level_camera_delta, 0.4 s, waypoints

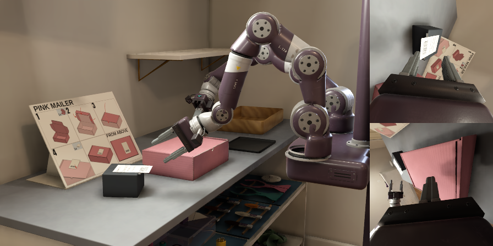R 37 364 1811, -36 71 -60, 36 70 62, 0. L -73 363 1409, -83 55 10, -54 -84 7, 56. Base. Camera 1303, 0 19 98, 100 0 0

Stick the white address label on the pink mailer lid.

R499501500 L463541509500496501500 B500500500
